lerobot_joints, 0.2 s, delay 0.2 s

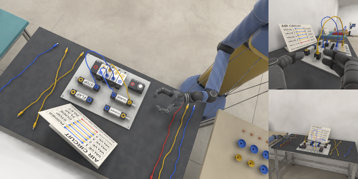R joints -10 0 -8 108 59 -10 88, 660 -442 138, 64 -75 -13, -76 -64 -9, 55, tips 0 -39 164, 15 38 166, -15 38 166. Torso joints 921. Base. Camera 1057 -478 1251, -32 -10 -94, -56 82 10
{"j1.pos": -10.1, "j2.pos": 0.1, "j3.pos": -8.4, "j4.pos": 108.0, "j5.pos": 58.9, "j6.pos": -10.3, "j7.pos": 87.6, "grip.pos": 36, "thumb_x.pos": 0.0, "thumb_y.pos": -39.0, "thumb_z.pos": 164.0, "index_x.pos": 15.2, "index_y.pos": 38.5, "index_z.pos": 166.2, "middle_x.pos": -15.2, "middle_y.pos": 37.9, "middle_z.pos": 166.1, "t1.pos": 920.9, "forward.pos": 0.0, "left.pos": 0.0, "turn_left.pos": 0.0}

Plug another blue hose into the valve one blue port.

{"j1.pos": -17.8, "j2.pos": 3.0, "j3.pos": -11.6, "j4.pos": 119.0, "j5.pos": 50.9, "j6.pos": -24.8, "j7.pos": 89.6, "grip.pos": 37, "thumb_x.pos": 0.0, "thumb_y.pos": -40.0, "thumb_z.pos": 164.5, "index_x.pos": 15.2, "index_y.pos": 38.8, "index_z.pos": 166.3, "middle_x.pos": -15.2, "middle_y.pos": 38.5, "middle_z.pos": 166.4, "t1.pos": 921.5, "forward.pos": 0.0, "left.pos": 0.0, "turn_left.pos": 0.0}
